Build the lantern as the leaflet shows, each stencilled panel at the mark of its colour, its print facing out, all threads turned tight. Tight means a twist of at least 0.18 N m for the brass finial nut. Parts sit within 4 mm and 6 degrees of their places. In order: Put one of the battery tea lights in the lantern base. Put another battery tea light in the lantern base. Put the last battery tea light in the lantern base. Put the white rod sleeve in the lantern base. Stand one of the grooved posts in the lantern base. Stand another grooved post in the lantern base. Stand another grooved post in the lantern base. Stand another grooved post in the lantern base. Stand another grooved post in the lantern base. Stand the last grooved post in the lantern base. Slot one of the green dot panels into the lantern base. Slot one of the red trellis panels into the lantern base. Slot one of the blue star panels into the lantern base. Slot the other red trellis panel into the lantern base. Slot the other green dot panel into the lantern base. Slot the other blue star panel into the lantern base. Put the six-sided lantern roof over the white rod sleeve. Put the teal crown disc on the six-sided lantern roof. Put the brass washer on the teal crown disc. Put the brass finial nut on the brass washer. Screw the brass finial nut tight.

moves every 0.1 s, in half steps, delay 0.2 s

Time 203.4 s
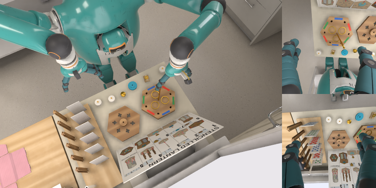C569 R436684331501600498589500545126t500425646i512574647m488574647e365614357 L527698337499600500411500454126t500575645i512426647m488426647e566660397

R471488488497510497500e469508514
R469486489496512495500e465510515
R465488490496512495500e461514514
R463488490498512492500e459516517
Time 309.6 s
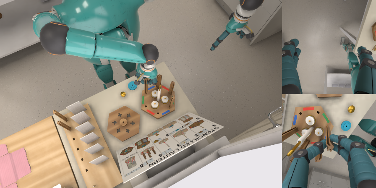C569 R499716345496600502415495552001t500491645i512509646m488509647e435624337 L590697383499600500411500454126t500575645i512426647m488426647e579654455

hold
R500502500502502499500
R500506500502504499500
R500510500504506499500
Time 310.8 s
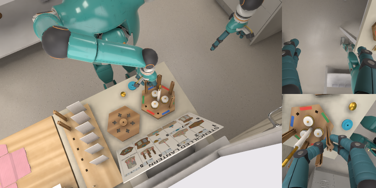C569 R500720345497600505417495556001t500491645i512509646m488509646e436627335 L590697383499600500411500454126t500575645i512426647m488426647e579654455

R500510500
R500512500
R500508500
hold
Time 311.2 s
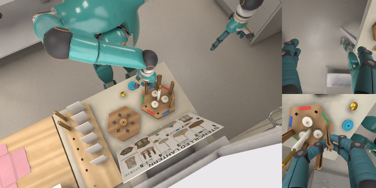C569 R499723345497600505417495556001t500491645i512509646m488509646e437628334 L590697383499600500411500454126t500575645i512426647m488426647e579654455

hold
Rt500509496i500494498m500492497
Rt500502500i500499500m500499500
Rt500499500i500501500m500501500
Rt500497500i500502500m500502500
Rt500496499i500503499m500503499
Rt500494500i500506500m500507500
Rt500489500i500510500m500511500
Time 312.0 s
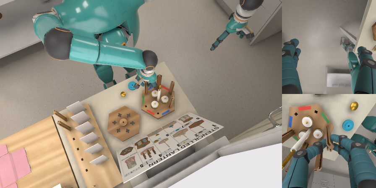C569 R499723345497600505417495556006t500488645i512511647m488511647e437628334 L590697383499600500411500454126t500575645i512426647m488426647e579654455

Rm500509500
Rt500494500
hold
hold
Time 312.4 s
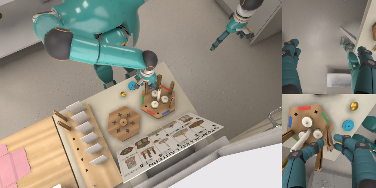C569 R499723345497600505417495556024t500479645i512519646m488520647e437628334 L590697383499600500411500454126t500575645i512426647m488426647e579654455

hold
R500494500
R500478500
R492464496500498500500
R473458487500492500500
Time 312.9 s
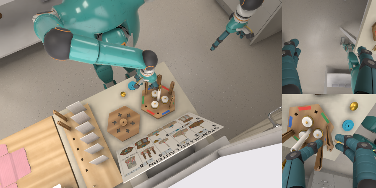C569 R499721345497600505417495556028t500477645i512522646m488522646e436627335 L590697383499600500411500454126t500575645i512426647m488426647e579654455

R446460475500486500500
R418474459500478500500e418478478
R398488450499472498500
R392494448499468498500
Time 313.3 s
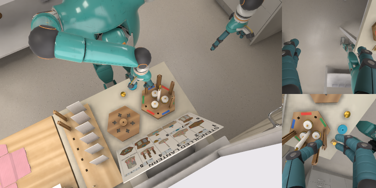C569 R491713341497600504413495549028t500477645i512522646m488522646e428623333 L590697383499600500411500454126t500575645i512426647m488426647e579654455

R392498448498464501500
R392500448498460501500
R392500448498460501500e388514491
R392500448498460501500e387518500
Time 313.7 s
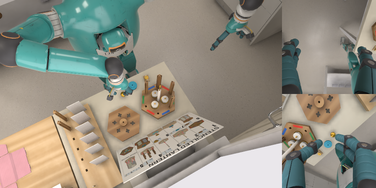C569 R464712328497600502402497521028t500477645i512522646m488522646e397623326 L590697383499600500411500454126t500575645i512426647m488426647e579654455

R392500450500458500500e386528504
R392498448500458500500e388536512
R392500448500460500500e393538521
R393500447499462498500e396542528
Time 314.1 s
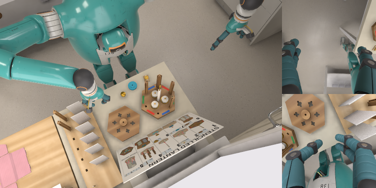C569 R440712316498600501401498490028t500477645i512522646m488522646e371629327 L590697383499600500411500454126t500575645i512426647m488426647e579654455

R397500451497464499500e406544534
R399500452498468501500e421540535
R409500455500474500500e434542531
R425498463500480500500e450538526
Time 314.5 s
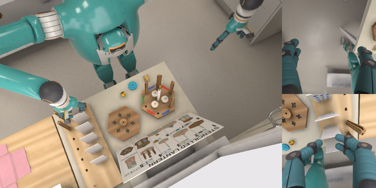C569 R417712305499600500407499464028t500477645i512522646m488522646e350639334 L589697383499600500411500454126t500575645i512426647m488426647e579655455

R443502472500486500500
R465506482499490503500
R482504489
R492504496
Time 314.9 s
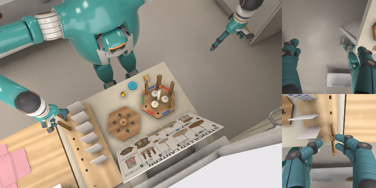C569 R404712298499600500412499453028t500477645i512522646m488522646e342646339 L589697383499600500411500454126t500575645i512426647m488426647e579655455

R498502501500500500500
hold
hold
R503512501t500502500i500499500m500499500
R501526502t500504499i500497499m500497499
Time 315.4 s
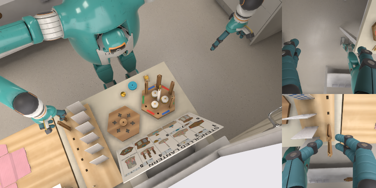C569 R403713298499600500412499452028t500477645i512522646m488522646e341646339 L590697383499600500411500454126t500575645i512426647m488426647e579655455

R499538503t500502500i500497500m500497500
R499542504t500503499m500497499
R501536502t500508497i500494498m500493498
R500526500t500501500i500499500m500499500
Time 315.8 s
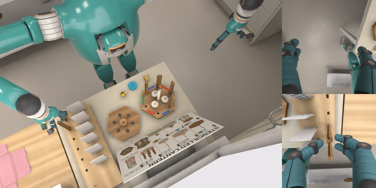C569 R403719298499600500412499452023t500480645i512519646m488520646e342647338 L590697383499600500411500454126t500575645i512426647m488426647e579655455

R500514500t500505499i500495499m500496499
Rt500498502i500501501m500501501
Rt500505499i500496499m500496499
Rt500496502i500503501m500502501
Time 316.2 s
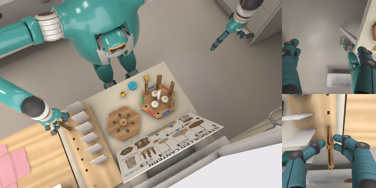C569 R403724298499600500412499452014t500484644i512516645m488516645e342647337 L590697383499600500411500454126t500575645i512426647m488426647e579655455

Rt500501501i500498501m500499501
Rt500502501i500498501m500498501
Ri500496501m500497501
Rt500504500i500495500m500496500
Rt500504500i500495500m500496500
Rt500504501i500494500m500495500
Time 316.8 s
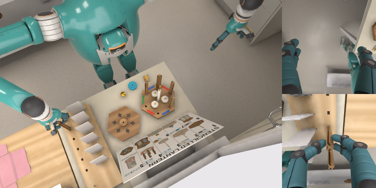C569 R403724298499600500412499452010t500487645i512513647m488514647e342647338 L590697383499600500411500454126t500575645i512426647m488426647e579655455

Rt500499500i500499499m500495500
Ri500500499m500498500
Rt500507497i500494498m500497498
Rt500514494i500490496m500494496
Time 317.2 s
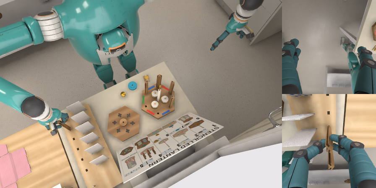C569 R403724298499600500412499452005t500487646i512510647m488510647e342647338 L590697383499600500411500454126t500575645i512426647m488426647e579655455

R500498500t500518492i500487495m500490495
R500484500
R500464500t500515493i500487495m500489496
R501440502500496500500i500487494
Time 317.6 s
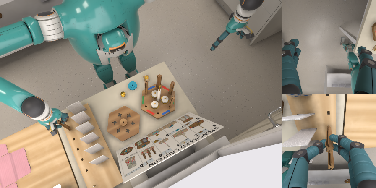C569 R403723298499600500412499452002t500490645i512509646m488509646e342647338 L590697383499600500411500454126t500575645i512426647m488426647e579655455

R501422502500492500500t500514493
R502402499500488500500
R508388500500486500500
R522384504501484502500e524464495
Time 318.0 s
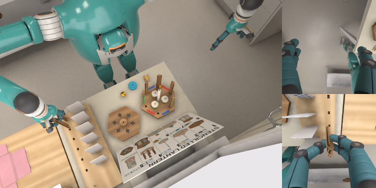C569 R403709298499600499414499449001t500491645i512509646m488509646e340646340 L590697383499600500411500454126t500575645i512426647m488426647e579655455

R538390507501482502500e538452488
R560402511501480502500e553446481
R579420513501478502500e564448476
R599442515501478502500e578446474
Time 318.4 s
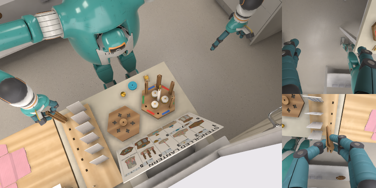C569 R409684300499600499421498438001t500491645i512509646m488509646e348636338 L589697383499600500411500454126t500575645i512426647m488426647e579654455

R610466518500478500500e586452473
R615482521500476500500e590456478
R617496520500476500500
R619498519497476499500
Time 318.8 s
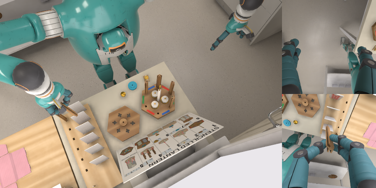C569 R431673304498600499434498425001t500491645i512509646m488509646e367626332 L590697383499600501411500454126t500575645i512426647m488426647e579655455

R617502520498476501500
R617500520500476500500e606482490
R617500520499476498500e606486498
R620500521497476499500e607494502
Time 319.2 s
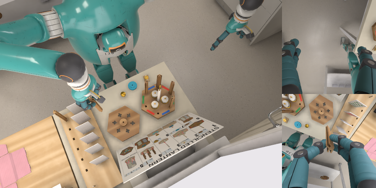C569 R457672308497600498449497414001t500491645i512509646m488509646e390621328 L589697383500600501411500454126t500575645i512426647m488426647e579654455

R617504520498476501500e612506503 Le500504500
R615506521499476498500e610512510
R613516521499478498500e605520515
R609536520497478499500e602528518
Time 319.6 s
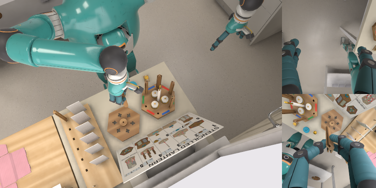C569 R481673312497600497463496407001t500491645i512509646m488509646e409621329 L590697383499600501411500454126t500575645i512426647m488426647e579655455

R599564515498480501500
R581580510499480498500
R559596509499480498500
R533606506497484499500
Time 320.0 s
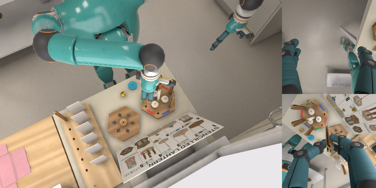C569 R505681317497600497479496402001t500491645i512509646m488509646e433628332 L590697383499600501411500454126t500575645i512426647m488426647e579654455

R516602503497486499500
R506588500499488498500e506532486
R502572499499492498500
R500550500500496500500
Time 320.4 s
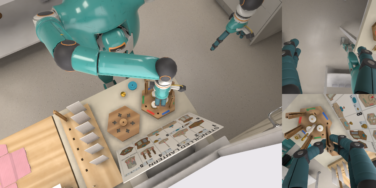C569 R514705318499600495494495400001t500491645i512509646m488509646e441640329 L590697383499600500411500454126t500575645i512426647m488426647e579654455

R498532501500498500500
R500514500t500513494i500486494
R500504500
hold
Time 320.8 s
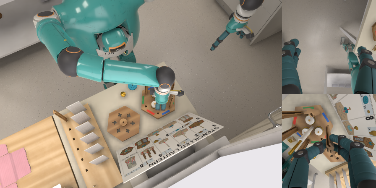C569 R514715318499600495497495400001t500491645i512509646m488509646e441643328 L590697383499600500411500454126t500575645i512426647m488426647e579654455

hold
R500500500
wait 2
R500504500501502502500
R502506499501504502500
R503508501499506503500
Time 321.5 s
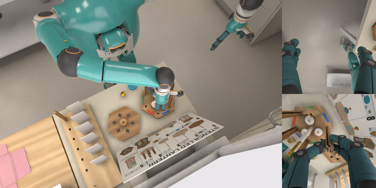C569 R514715318499600495496495400001t500490645i512509646m488509646e441644328 L590697383499600500411500454126t500575645i512426647m488426647e579654455

R502508499499506503500
R502508499499504503500
R502508499501504502500
R502510499
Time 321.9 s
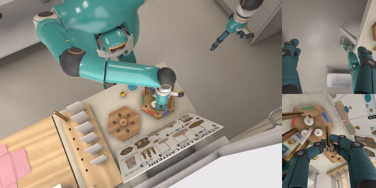C569 R515717318497600495492495400001t500490645i512509646m488509646e443645329 L590697383499600500411500454126t500575645i512426647m488426647e579654455

R500512500
R500510500
R500510500
R500510500
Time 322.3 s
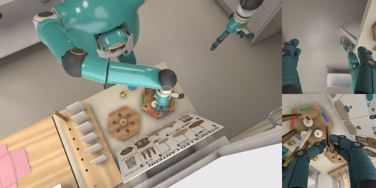C569 R515719318496600495491495401001t500490645i512509646m488509646e444646328 L590697383499600500411500454126t500575645i512426647m488426647e579654455

R500512500
R500512500
R500512500
R500508500
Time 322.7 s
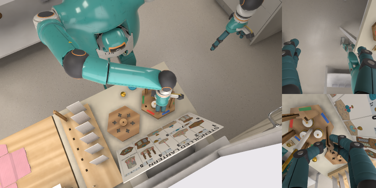C569 R515722318496600495491495401001t500490645i512509646m488509646e444647328 L590697383499600500411500454126t500575645i512426647m488426647e579654455

R500504500
hold
hold
Rt500511495i500488494m500491496
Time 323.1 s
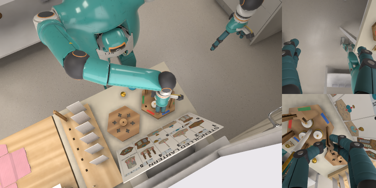C569 R515723318496600495491495401001t500490645i512509646m488509646e444648328 L590697383499600500411500454126t500575645i512426647m488426647e579654455

Rt500505498i500495498m500496499
Rt500499500i500501500m500501500
Rt500498500i500502500m500502500
Rt500497500i500503500m500503500
Rt500497500i500504500m500504500
Rt500489500i500511500m500510500
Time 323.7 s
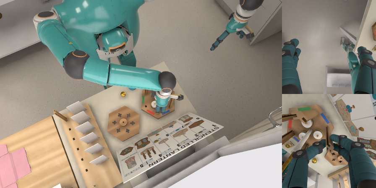C569 R515723318496600495491495401006t500488645i512511647m488511646e444648328 L590697383499600500411500454126t500575645i512426647m488426647e579654455

Rm500510500
Rt500493500
hold
hold
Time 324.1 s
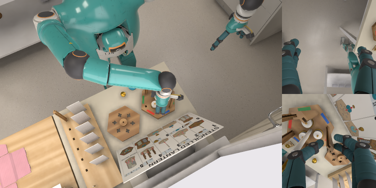C569 R515723318496600495491495401026t500478645i512521647m488521646e444648328 L590697383499600500411500454126t500575645i512426647m488426647e579654455

hold
R500498500
R500488500
R498472501
R483460499500504500500
R460454498500508500500
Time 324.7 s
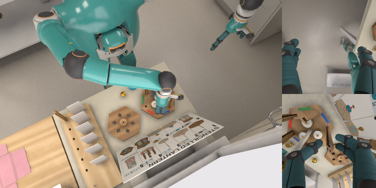C569 R515722318496600495491495401028t500477645i512522647m488522647e444647328 L590697383499600500411500454126t500575645i512426647m488426647e579654455

R427464495500514500500e431450482
R399480492500520500500e408452474
R384490492502524499500e394458475
R380494491502528499500
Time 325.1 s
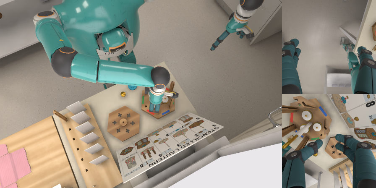C569 R503713317496600495483494402028t500477645i512522647m488522647e429637324 L590697383499600500411500454126t500575645i512426647m488426647e579654455

R381498493502530499500
R382500493503530501500
R382500491503532501500e389484501
R382500491502534499500e386486510
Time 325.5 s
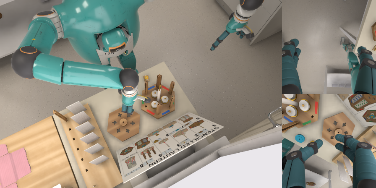C569 R480712316497600496465495406028t500477645i512522647m488522647e410632321 L590697383499600500411500454126t500575645i512426647m488426647e579654455

R382500493502532499500
R382498493502532499500
R381500493502534499500
R380500491502532499500e382524537
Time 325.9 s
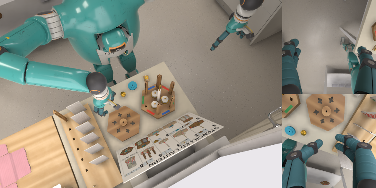C569 R450712313497600498441497420028t500477645i512522647m488522647e378630324 L590697383499600500411500454126t500575645i512426647m488426647e579654455

R382500491500530500500e387530546
R384500492500530500500e390542551
R387504495502526499500e397558553
R395496493500522500500e405562557
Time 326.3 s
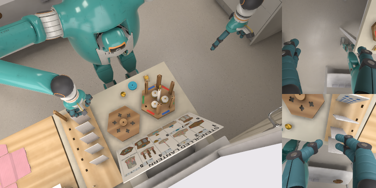C569 R424712311499600499423498437028t500477645i512522647m488522647e351638334 L589697383499600500411500454126t500575645i512426647m488426647e579654455

R408498493500518500500
R425500494501514502500
R451502497499508503500
R472506498
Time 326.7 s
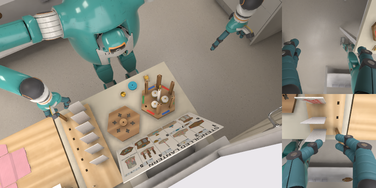C569 R402712310500600500413500450028t500477645i512522647m488522647e334650346 L589697383499600500411500454126t500575645i512426647m488426647e579654455

R487506498501502502500
hold
hold
R502510499t500502500i500497500m500498500
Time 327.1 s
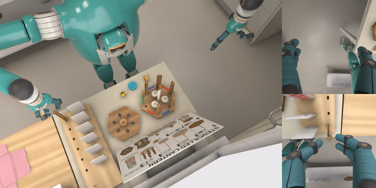C569 R396713310499600499412499453028t500477645i512522647m488522647e332652348 L590697383499600500411500454126t500575645i512426647m488426647e579654455

R500522500t500502499i500498499
R499532498t500508498i500494499m500494499
R499536498t500501500i500499500m500499500
R500530500t500506499i500495499m500495499
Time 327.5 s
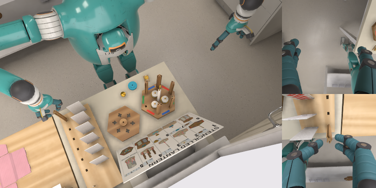C569 R396715310499600500412499453025t500478645i512520647m488521647e332652348 L590697383499600500411500454126t500575645i512426647m488426647e579654455

R500522500t500498501i500501500m500501500
R502512499t500504499i500496499m500496499
Rt500498501i500501501m500501501
Rt500498501
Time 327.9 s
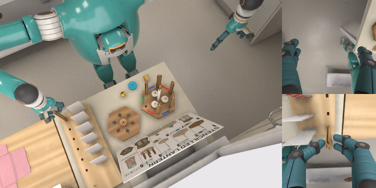C569 R396722309499600500412499453018t500483645i512517646m488517646e333652347 L590697383499600500411500454126t500575645i512426647m488426647e579654455

hold
Rt500503500i500496500m500496500
Rt500505500i500495500m500495500
Ri500495500m500495500
Rt500504500i500495500m500495500
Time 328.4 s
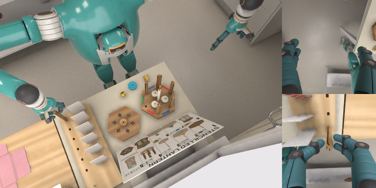C569 R396722309499600500412499453016t500483645i512516647m488516647e333652347 L590697383499600500411500454126t500575645i512426647m488426647e579654455

Rt500504500i500495500m500495500
Rt500504500i500495500m500495500
Rt500502500i500495500m500494500
Rt500503499i500497499m500497499
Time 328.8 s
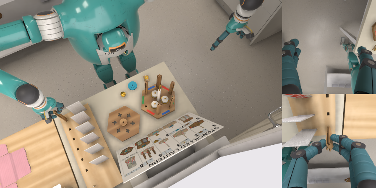C569 R396722309499600500412499453005t500488645i512510647m488511647e333652347 L590697383499600500411500454126t500575645i512426647m488426647e579654455

Rt500509496i500494497m500493497
Rt500515492i500490494m500490494
R500498500t500516492i500489494m500489494
R500484500t500516493i500488495m500488495
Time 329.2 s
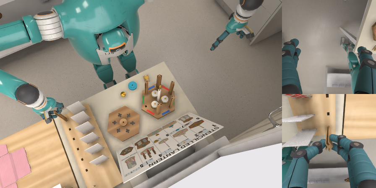C569 R396722309499600500412499453003t500489645i512508647m488508647e333652347 L590697383499600500411500454126t500575645i512426647m488426647e579654455

R500464500
R500440500
R500418500
R500398500
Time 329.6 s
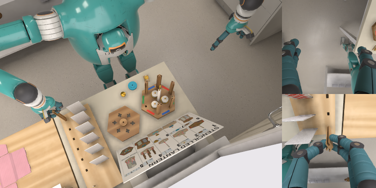C569 R396717309499600499412499453001t500490645i512508646m488509647e332652348 L590697383499600500411500454126t500575645i512426647m488426647e579654455

R502386499
R504380501
R511382503
R540398506501500502500
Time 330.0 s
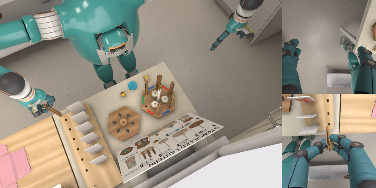C569 R396694310499600499412499453001t500490645i512508647m488509647e334649347 L590697383499600500411500454126t500575645i512426647m488426647e579654455

R573420511e561434466
R600454517e570430468
R615482521499500503500
R619500519
